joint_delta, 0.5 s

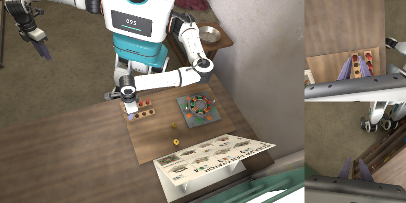R joints 108 81 -88 115 -79 106 -128, 359 -390 191, 0 0 -100, 28 96 0, 32. L joints 94 28 -98 93 -86 84 12, 475 106 68, -1 0 -100, -80 -61 1, 28. Torso joints 305. Base. Camera 864 279 900, -51 -9 -85, -29 95 8

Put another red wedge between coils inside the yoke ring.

R500500500501500500500500 L520511513511518522499472 B500500500
